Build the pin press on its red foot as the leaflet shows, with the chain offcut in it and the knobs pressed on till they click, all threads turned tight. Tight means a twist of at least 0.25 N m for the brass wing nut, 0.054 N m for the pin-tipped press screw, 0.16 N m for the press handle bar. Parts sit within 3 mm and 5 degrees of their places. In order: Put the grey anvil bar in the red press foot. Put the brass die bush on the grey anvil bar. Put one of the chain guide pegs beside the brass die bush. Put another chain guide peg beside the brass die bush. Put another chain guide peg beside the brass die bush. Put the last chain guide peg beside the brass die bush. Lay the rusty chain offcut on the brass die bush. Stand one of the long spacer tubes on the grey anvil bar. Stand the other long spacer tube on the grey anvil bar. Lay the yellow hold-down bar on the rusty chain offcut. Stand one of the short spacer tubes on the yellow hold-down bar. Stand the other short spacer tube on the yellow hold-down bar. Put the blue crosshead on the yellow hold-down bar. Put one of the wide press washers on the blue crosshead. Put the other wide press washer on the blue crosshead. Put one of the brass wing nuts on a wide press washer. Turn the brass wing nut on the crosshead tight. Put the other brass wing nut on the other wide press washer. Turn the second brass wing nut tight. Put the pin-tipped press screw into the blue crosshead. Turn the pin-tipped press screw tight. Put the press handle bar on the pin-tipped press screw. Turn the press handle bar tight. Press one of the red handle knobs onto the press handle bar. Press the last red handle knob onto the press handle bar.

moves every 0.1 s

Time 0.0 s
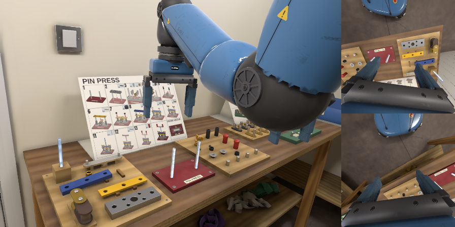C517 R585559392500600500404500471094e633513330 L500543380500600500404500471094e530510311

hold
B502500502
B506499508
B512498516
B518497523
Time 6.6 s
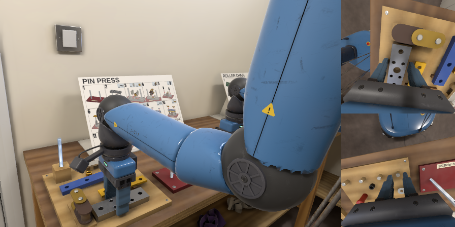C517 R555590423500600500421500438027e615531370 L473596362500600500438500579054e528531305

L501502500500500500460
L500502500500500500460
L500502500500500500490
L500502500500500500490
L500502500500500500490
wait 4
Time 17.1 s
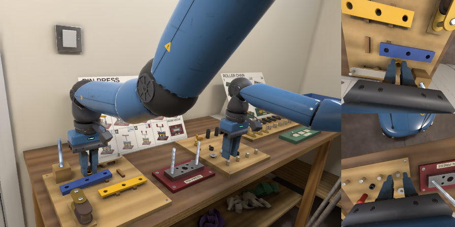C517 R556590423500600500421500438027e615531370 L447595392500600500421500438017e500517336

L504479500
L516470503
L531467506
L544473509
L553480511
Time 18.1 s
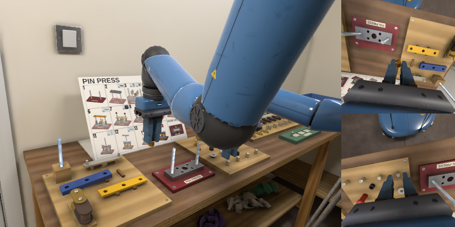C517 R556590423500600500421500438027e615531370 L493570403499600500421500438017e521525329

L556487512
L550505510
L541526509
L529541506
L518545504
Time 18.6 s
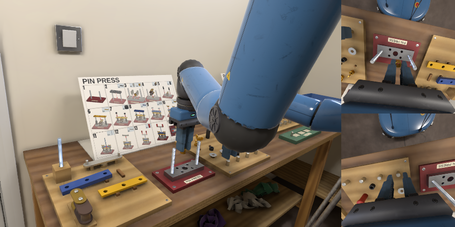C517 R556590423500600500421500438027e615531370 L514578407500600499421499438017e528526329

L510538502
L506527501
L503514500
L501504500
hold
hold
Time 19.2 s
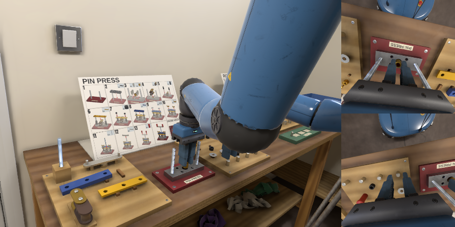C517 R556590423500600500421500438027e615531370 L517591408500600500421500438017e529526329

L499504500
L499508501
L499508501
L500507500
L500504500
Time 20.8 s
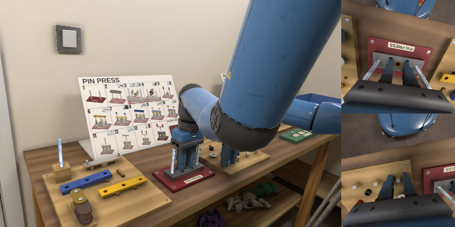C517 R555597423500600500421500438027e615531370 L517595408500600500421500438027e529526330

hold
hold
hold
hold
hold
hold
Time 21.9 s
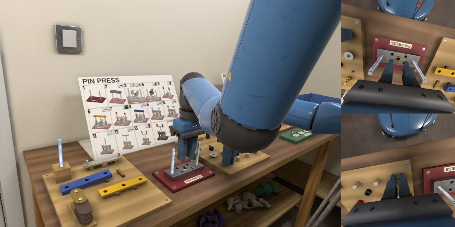C517 R556597423500600500421500438011e615531370 L517585408500600500421500438027e529526329

L500471500
R500499500 L500478499
R500491500 L496479496
R499482499 L489479490500500500519
R494476497500502500500 L477486479
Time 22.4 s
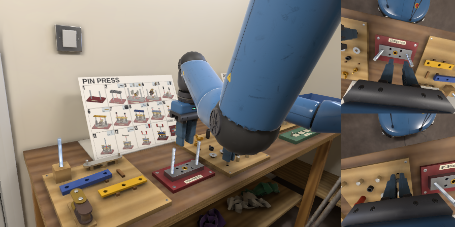C517 R555592423500600500421500439011e615531370 L513572405500600501421500438027e529527328

R486471494500505500500 L465494468
R474465491500509500500 L459500463
R464463488500512500500 L458504462
R459462486499513500500 L457508462
R459464485499514500500 L457511462
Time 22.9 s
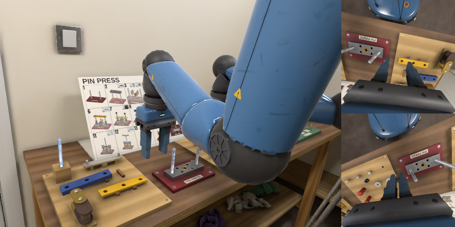C517 R538572417500600501410500456011e606530374 L491574384500600501421501438046e526530315

R455476485499515500500 L458512463
R451492483499516500500 L459512462
R451509483500516500500 L458511462
R455524484500515501500 L458512462
R471537490500510501500 L460512464
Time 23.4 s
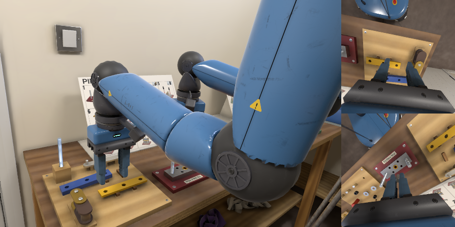C517 R513575407501600500401501484011e587525379 L468580363501600501421501438046e526531308

R488544496500505501500 L463510468
R498538499 L472507476
R501527501 L481505483
R501514501 L491502491
R501504500
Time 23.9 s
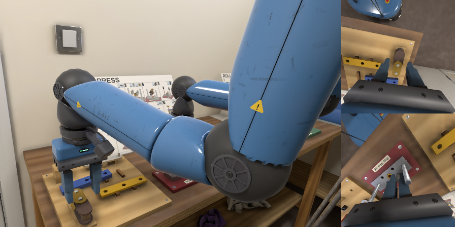C517 R511590407500600500401500486011e585524379 L457583353500600501421500438046e523530307

L499500500
hold
L500500500
R500504501
R501507501
R501508501
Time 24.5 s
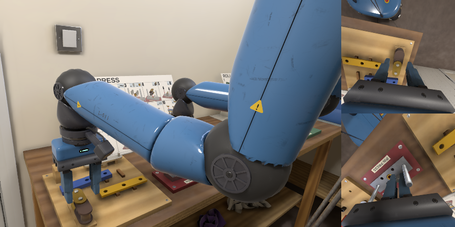C517 R511591407500600500401500486011e585524379 L457583353500600500421500438046e523530307

R500508500
hold
hold
R500501500500500500510
hold
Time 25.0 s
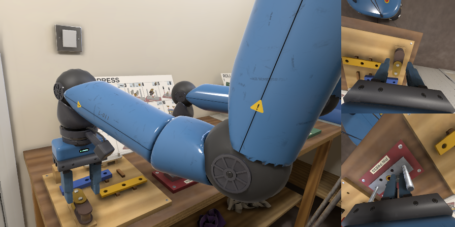C517 R511593407500600500401500486013e585524379 L457583353500600500421500438046e523530307

hold
hold
R500498500
R501489500
R501478500
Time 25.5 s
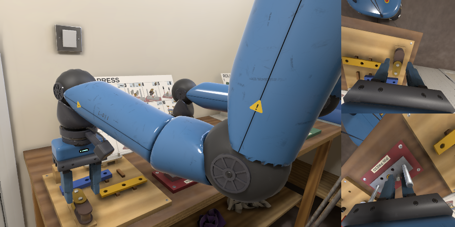C517 R511590407500600500401500486021e586524379 L457583353500600500421500438046e523530307

R500464500
R503456501500499500500
R517460507500495500500
R534471514500491499506
R546485519500488499500
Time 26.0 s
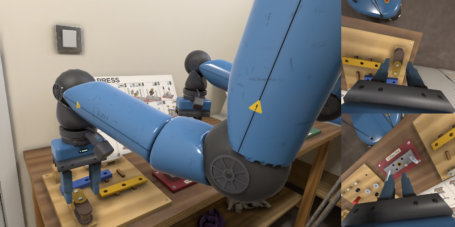C517 R519572411499600501402500479021e591526378 L457583352500600500421500438046e523530307

R553497522500486499500
R554508523500486499500
R551517522500486499500
R549524521500487499500
R547528520500487500500
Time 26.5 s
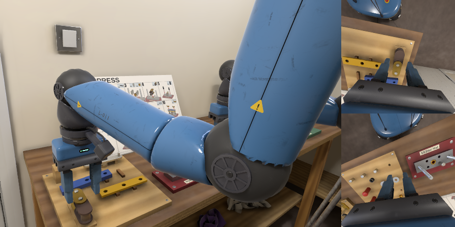C517 R549579424500600500412500452027e609530374 L457583353500600500421500438046e523530307

R545528519500488500500
R542525517501489499500
R533520513501491499500
R523514509500494499500
R512507505
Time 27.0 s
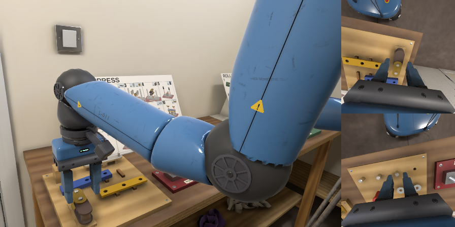C517 R567589432500600499421500439027e616531370 L457583353500600500421500438046e523530307

R503502502501499500500
hold
R500500499
hold
hold
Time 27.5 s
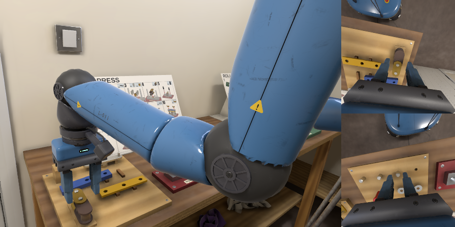C517 R567590432500600500422500438027e616531369 L457583353500600500421500438046e523530307

R501507500
R501513500
R500515499
R500514500500500500473
R500509500
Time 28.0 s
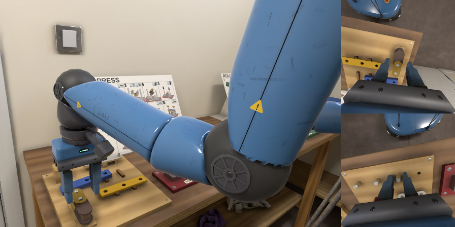C517 R567597432500600500421500438027e616531369 L457583353500600500421500438046e523530307

R500503500
hold
hold
R500500500
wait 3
R500491500
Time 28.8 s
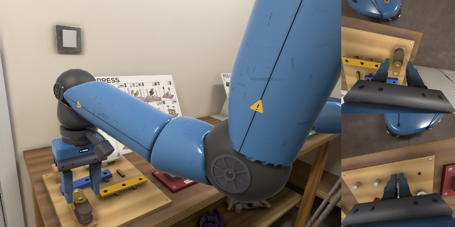C517 R567597432500600500421500438011e616531369 L457583353500600500421500438046e523530307

R499482499
R493476495500502500500
R484474491500504500500
R470474484499506500500
R459474478499507500500
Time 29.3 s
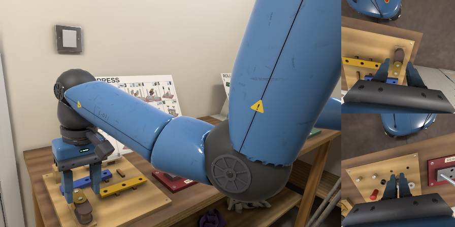C517 R560584428500600500418500443011e615531370 L457583353500600500421500438046e523530307

R454473475500508500500
R453474474499509500500
R452476474499509500500
R452482474500509501500
R453499474500509501500
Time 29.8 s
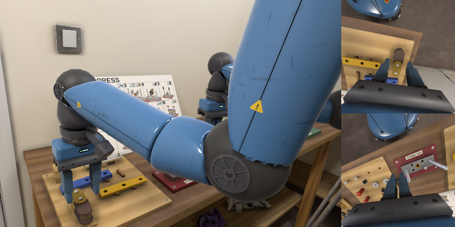C517 R534571413500600501410501457011e602529375 L457583353500600500421500438046e523530307

R455517475499509500500
R463531480499507501500
R472538485500505501500
R482534491500504501500
R491524496
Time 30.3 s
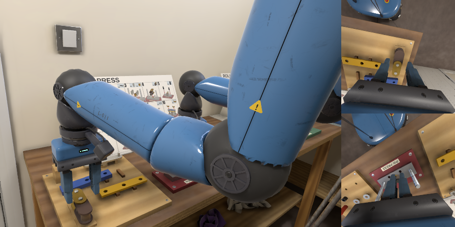C517 R516585403501600500405501468011e591526376 L457583353500600500421500438046e523530307

R497513498
hold
hold
hold
R501504501
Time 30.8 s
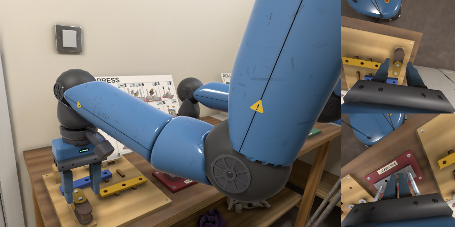C517 R515590402500600500405500469011e590526376 L457583353500600500421500438046e523530307

R501507501
R500508500
R500508500
R500504500
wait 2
R500501500500500500510
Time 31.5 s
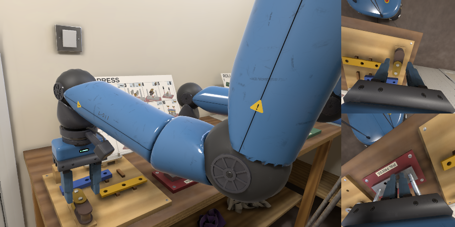C517 R515593402500600500405500469011e590526376 L457583353500600500421500438046e523530307

hold
hold
hold
hold
hold
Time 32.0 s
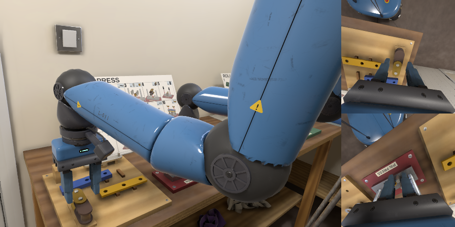C517 R515594402500600500405500469021e590526376 L457583353500600500421500438046e523530307

R501494500
R501484500
R500472500
R500460500
R509458505500499500500
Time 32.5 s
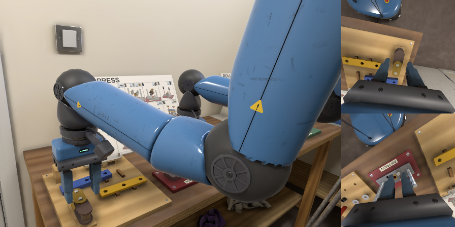C517 R515582402500600500405500469021e591526376 L457583353500600500421500438046e523530307

R524465514500496499500
R538478522500494499506
R547491527500493500500
R550502529500493499500
R549510529500493499500
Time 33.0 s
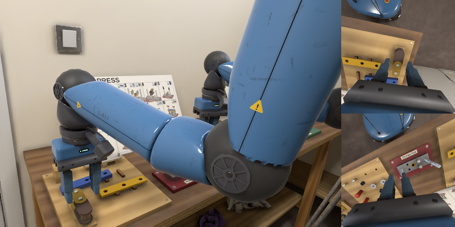C517 R535572415500600500409500459021e603529375 L457583353500600500421500438046e523530307

R548516528500492499500
R547520527500492499500
R547521527500493500500
R547521527501493500500
R546521527501493499500
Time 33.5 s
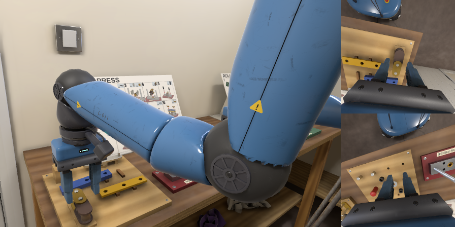C517 R558581429499600499415499447027e614531371 L457583353500600500421500438046e523530307

R544520526501493499500
R537517521501494499500
R527512515500496499500
R516507509
R507503504501499500500
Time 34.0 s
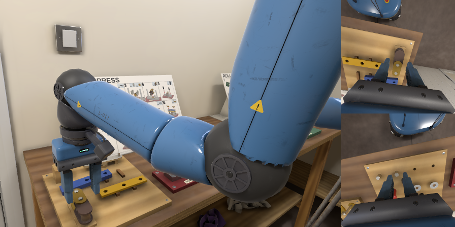C517 R578590441500600499421499439027e616531371 L457583353500600500421500438046e523530307

hold
hold
hold
R500507500
R500514500
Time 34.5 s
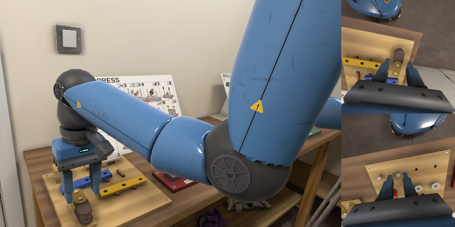C517 R578591441500600500421500438027e616531371 L457583353500600500421500438046e523530307

R500515500
R500514500500500500473
R500509500
R500503500
hold
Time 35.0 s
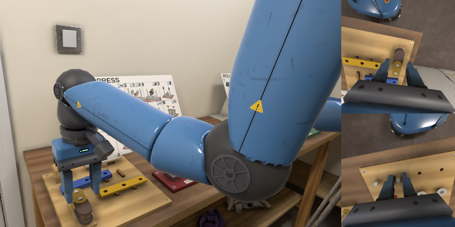C517 R578597441500600500421500438025e616531371 L457583353500600500421500438046e523530307

hold
hold
hold
hold
R500491500
R498482499
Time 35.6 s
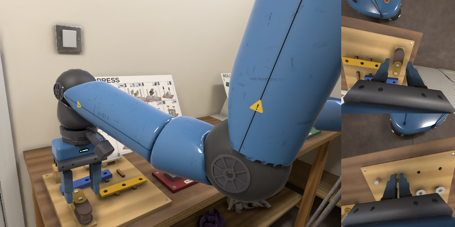C517 R578594441500600500421500438011e616531371 L457583353500600500421500438046e523530307

R489478494500497500500
R477476489500494500500
R465476485500491499500
R456477481499489500500
R453478479499488500500
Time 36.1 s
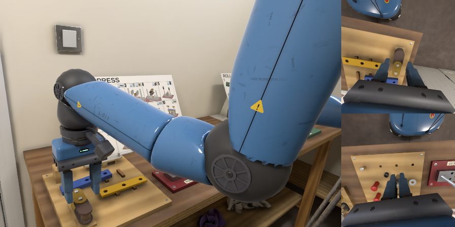C517 R561581433500600500432501427011e614531372 L457583353500600500421500438046e523530307

R452478479499488500500
R452478478499488501500
R453478478500488501500
R453478479500488501500
R452481479499488500500
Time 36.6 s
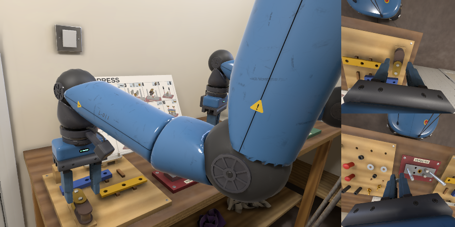C517 R535569421500600501450501413011e602529378 L457583353500600500421500438046e523530307

R454491480499488500500
R459502482500489500500
R474512488500493501500
R489518495
R498520499
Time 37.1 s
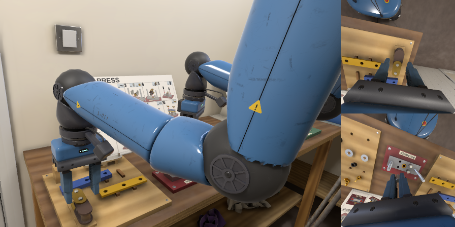C517 R519574414500600500462500407011e591526379 L457583353500600500421500438046e523530307

R501519500
R501519500
R500519500
R499518500
R500518500
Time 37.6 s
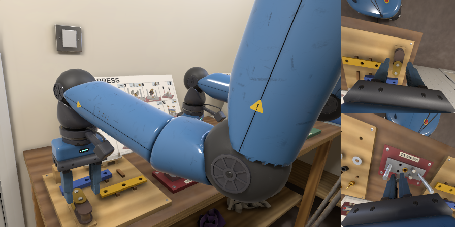C517 R520585414500600500462500407011e592526379 L457583353500600500421500438046e523530307

R500517500500499500500
R501515500
R500508500
R500502500
hold
hold
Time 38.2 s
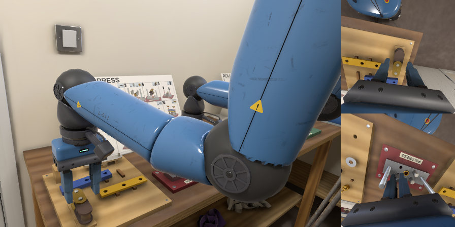C517 R520590414500600500463500407011e592526379 L457583353500600500421500438046e523530307

R500503500
R501507500
R500508500
R500508500
hold
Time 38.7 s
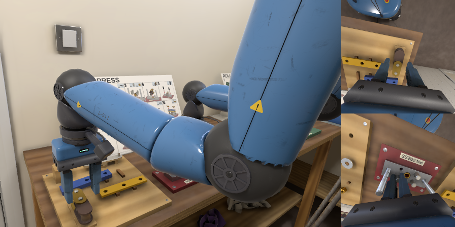C517 R520594414500600500463500407011e591526379 L457583353500600500421500438046e523530307

hold
R501500499500501500510
hold
hold
hold
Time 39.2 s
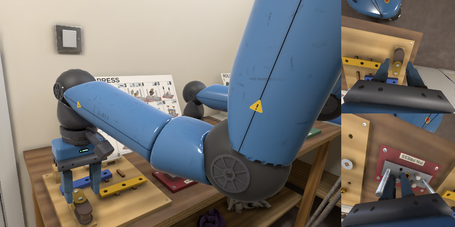C517 R520594414500600500462500407018e591526379 L457583353500600500421500438046e523530307

R500500500
hold
R499498500
R500489500
R500479500
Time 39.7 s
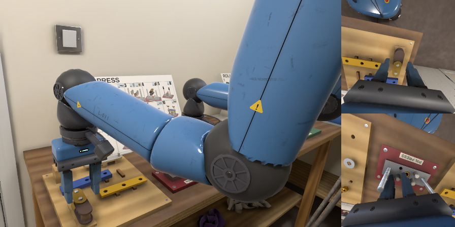C517 R520590414500600500462500407021e591526379 L457583353500600500421500438046e523530307

R500468500
R501460500
R503460501
R507467504500501500506
R523482512500505500500
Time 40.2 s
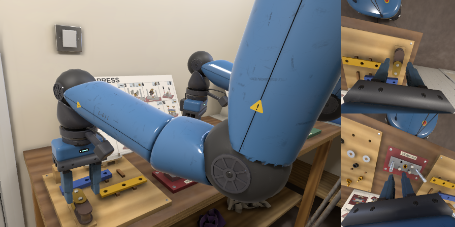C517 R522571415499600501461500408021e592526379 L457583352500600500421500438046e523530307

R541496520500509499500
R549506524500510499500
R551510525500511500500
R551514525500511500500
R550516525500510499500
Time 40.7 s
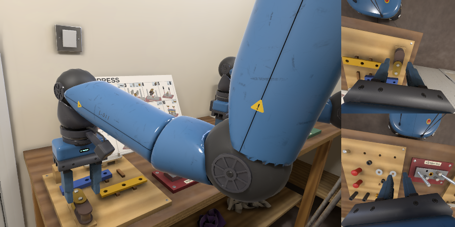C517 R547575428499600500445500417027e607530376 L457583353500600500421500438046e523530307

R549517525500510499500
R549517525500511500500
R550517525501511500500
R550517525501511499500
R548516523500510499500
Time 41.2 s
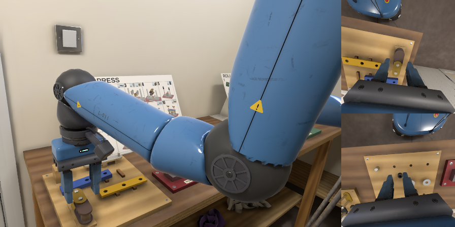C517 R576585443499600499428499431027e614531373 L457583353500600500421500438046e523530307

R543515521501509499500
R533512517501507499500
R523507512500505499500
R512503507
hold
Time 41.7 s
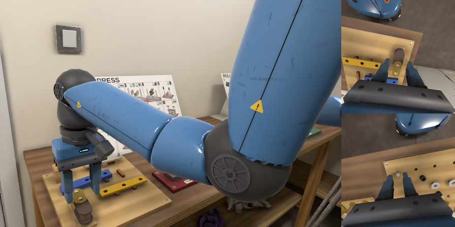C517 R590590450500600499421500438027e616531375 L457583353500600500421500438046e523530307

hold
hold
R500507499
R500514499
R500516499
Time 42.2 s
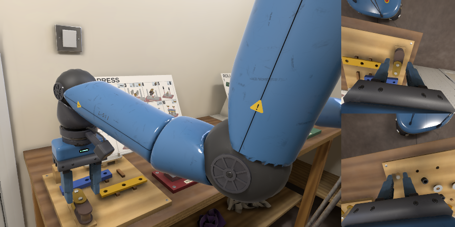C517 R590594450500600500421500438027e616531375 L457583353500600500421500438046e523530307

R500514500501500500473
R500508500
R500503500
hold
R500500500
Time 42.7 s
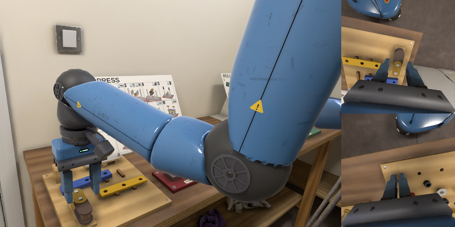C517 R590597450500600501421501438011e616531375 L457583353500600500421500438046e523530307

hold
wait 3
R500491500
R499482499
R491479494500502500500
R481478488500503500500
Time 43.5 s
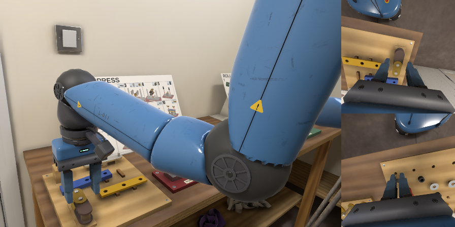C517 R587590448500600501420501440011e616531374 L457583353500600500421500438046e523530307

R468479481500504500500
R458482475499506501500
R454483473499507501500
R453482472499507500500
R453482472499507500500
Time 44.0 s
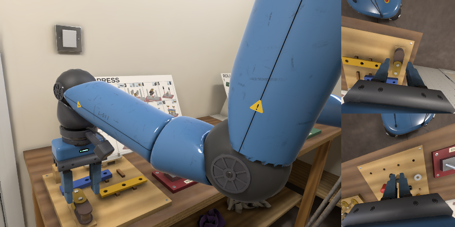C517 R563579433501600501414501450011e614531372 L457583353500600500421500438046e523530307

R453483472500507501500
R453482472500507501500
R453482472499507501500
R453482473499507501500
R453484473499507500500
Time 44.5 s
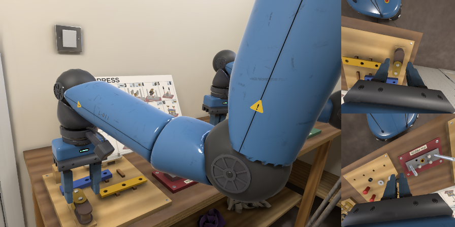C517 R538569418500600501408501462011e605530376 L457583353500600500421500438046e523530307

R455492474499507500500
R461503477500506501500
R475514485500504501500
R489522494
R497525499
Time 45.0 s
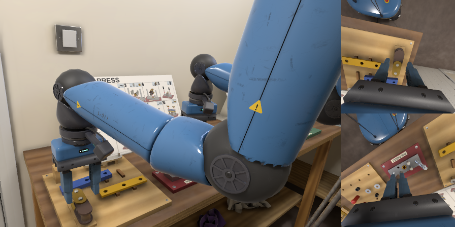C517 R523574409501600500405501469011e595528377 L457583352500600500421500438046e523530307

R500524500
R501523500
R500523500
R500522500
R500518500
